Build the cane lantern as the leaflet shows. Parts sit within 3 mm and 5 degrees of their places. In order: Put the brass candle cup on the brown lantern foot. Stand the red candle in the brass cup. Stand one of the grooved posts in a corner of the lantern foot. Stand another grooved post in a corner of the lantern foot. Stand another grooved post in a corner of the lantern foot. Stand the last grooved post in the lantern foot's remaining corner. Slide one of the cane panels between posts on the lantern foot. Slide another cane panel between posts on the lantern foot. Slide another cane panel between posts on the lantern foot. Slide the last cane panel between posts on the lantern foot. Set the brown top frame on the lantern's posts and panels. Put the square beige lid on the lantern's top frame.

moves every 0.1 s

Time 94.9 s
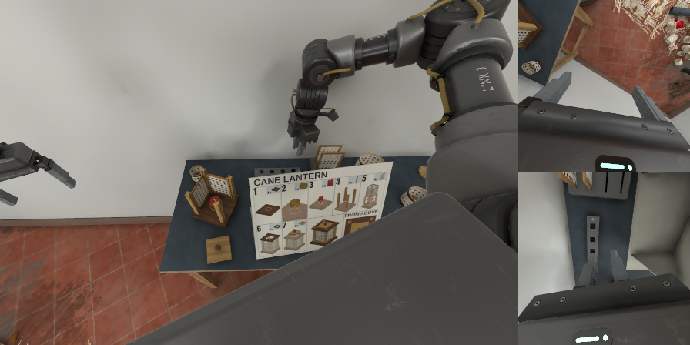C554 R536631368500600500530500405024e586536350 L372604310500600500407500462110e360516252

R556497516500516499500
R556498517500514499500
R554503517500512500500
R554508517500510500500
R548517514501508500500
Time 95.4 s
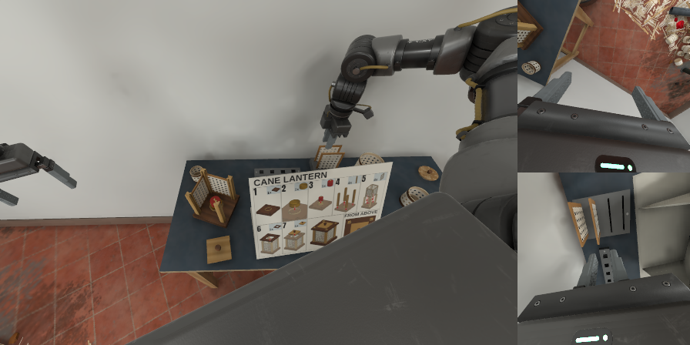C554 R561632375499600499510499400024e606539342 L372605310500600500407500462110e360516252

R539528511501507499500
R525538507500505499500
R511545504
R502542502
R499531500501500500500
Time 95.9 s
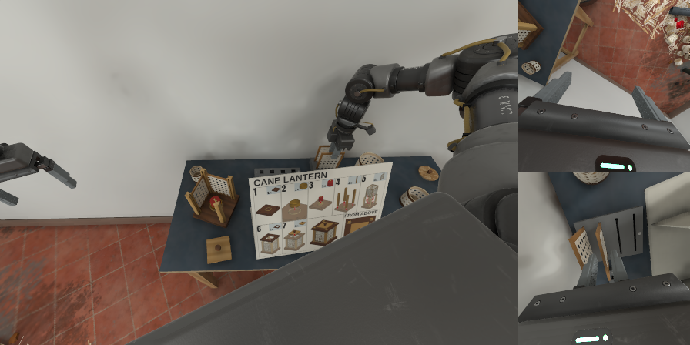C554 R573652379500600499503499400024e608549341 L372605309500600500407500462110e360516252

R500517500
hold
hold
hold
R499500500
hold
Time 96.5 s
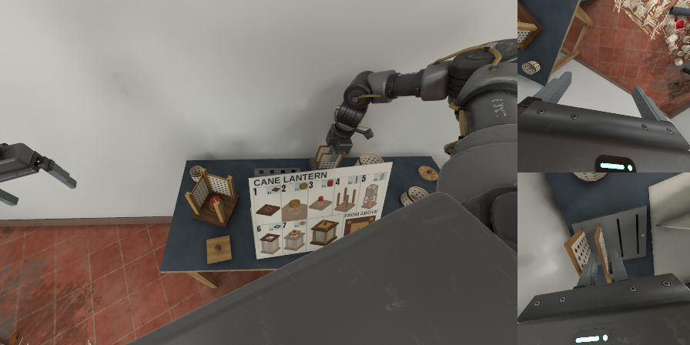C554 R573655379500600500502500400024e608551342 L372605310500600500407500462110e360516252

hold
R500500499500500500476
hold
hold
hold
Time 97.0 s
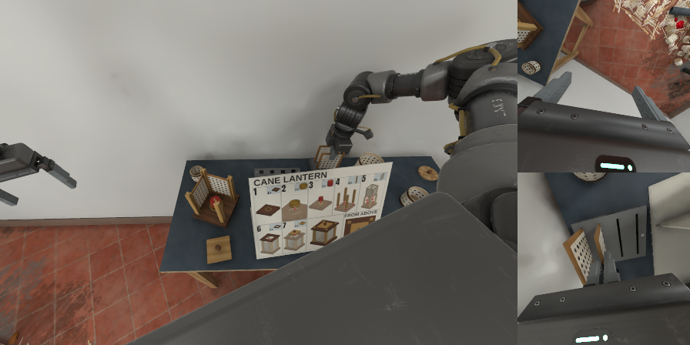C554 R573655379500600500502500400004e608551342 L372605310500600500407500462110e360516252

hold
hold
R500496500
R500489500
R500478500
R499466499
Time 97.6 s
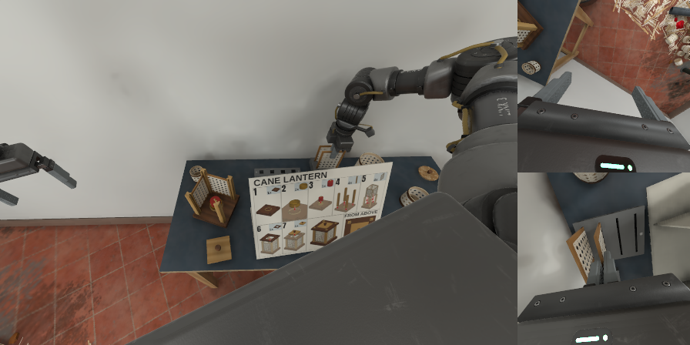C554 R573652379500600500502500400003e609549341 L372605309500600500407500462110e360516252

R491460496500498500500
R478461490500495500500
R466468484499492500500
R456476480499490500500
R451482479500488500500
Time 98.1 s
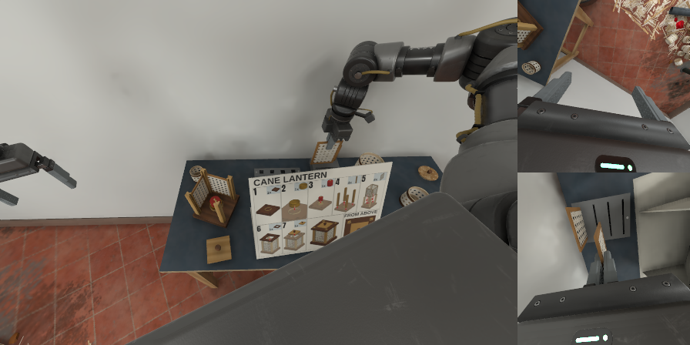C554 R561634373500600500512500401003e607542342 L372605310500600500407500462110e360516252

R449484477500486500500e469486515
R449485477499483500500e466483515
R449485477499480500500
R449485476500477500500
R449485477500476500500
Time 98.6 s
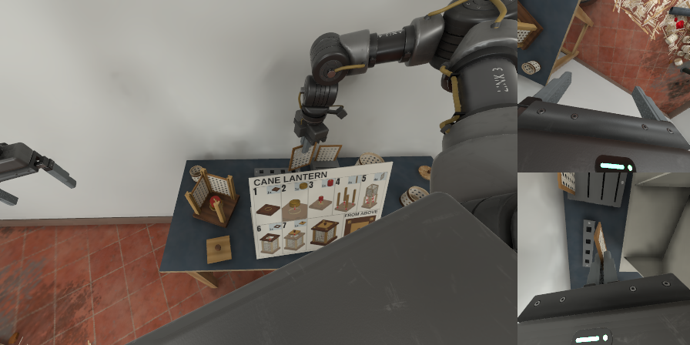C554 R538627363500600500538500407003e590534349 L372604310500600500407500462110e360516252

R449485477500474500500
R449485477499474500500e453485509
R449485477500474501500e449474503
R448485477500475501500e448473500
R449485477500477500500
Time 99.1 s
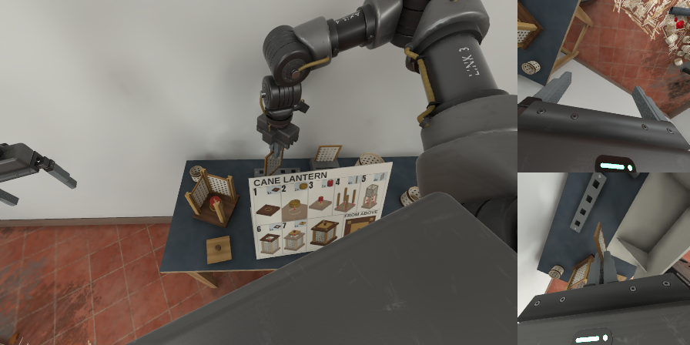C554 R510619351500600501577500436003e565525352 L372605309500600500407500462110e360516252

R449484477499480500500
R450485477499483500500
R450485477500485501500
R450486477500488501500e451487488
R451486478500490500500
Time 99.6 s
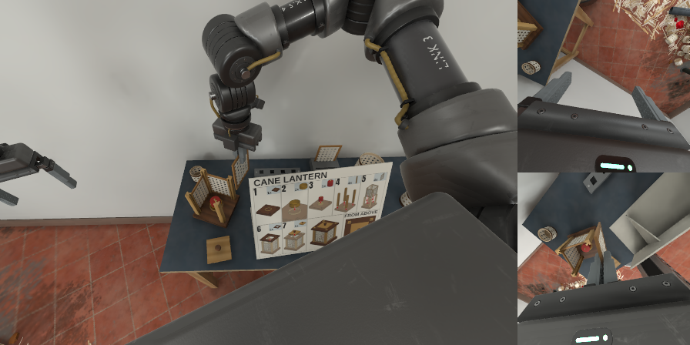C554 R484611339500600500592500461003e540519349 L372605309500600500407500462110e360516252

R459492481500493500500
R470502486500495501500
R483512492
R494516498
R500513500500500500500
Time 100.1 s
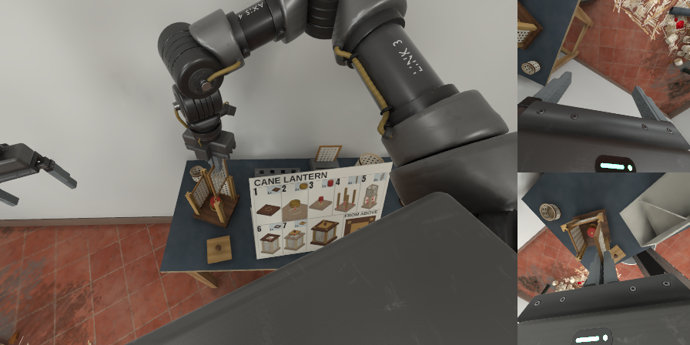C554 R471613333500600500595500468003e526520346 L372605310500600500407500462110e361516252

R501507500
hold
hold
hold
hold
